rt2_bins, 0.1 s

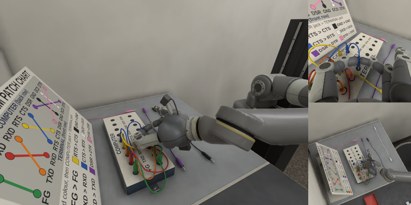R 679 80 896, 56 -70 -44, -77 -64 3, 3, tips 0 -16 158, 30 108 170, 0 10 161, -30 95 176. Base. Camera 766 480 1213, -26 -85 -46, -96 29 1

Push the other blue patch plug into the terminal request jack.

0 127 129 128 128 129 128 255 128 128 128 128 128 128 128 128 128 128 128 128 128 128 128
